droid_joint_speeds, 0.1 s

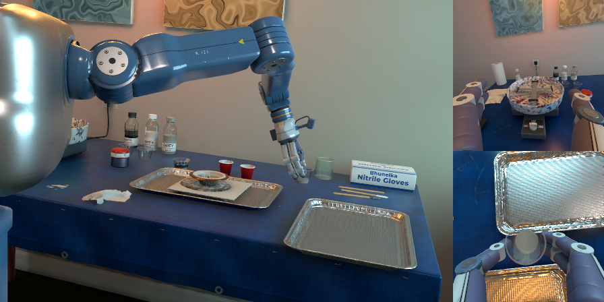R joints 154 72 79 89 76 23, 401 -706 112, -20 -37 -91, -89 46 1, 45, tips 0 -36 146, 12 27 147, -12 25 146. L joints 149 32 130 -35 60 66, 625 230 289, 95 -30 -7, -31 -94 -16, 126, tips 0 75 145, 12 -74 147, -12 -74 147. Torso joints 650. Camera -878 -318 414, 97 -14 -20, -12 -99 8

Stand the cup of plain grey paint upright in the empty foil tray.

[-0.48, -0.14, -0.66, 0.58, -0.09, 0.02, 0.76, 0.000, 0.000, 0.000, 0.000, 0.000, 0.000, 0.000, 0.000, 0.000, 0.01, -0.01, 0.01, 0.01, 0.01, 0.00, 0.00, 0.000, 0.000, 0.000, 0.000, 0.000, 0.000, 0.000, 0.000, 0.000, 0.000]
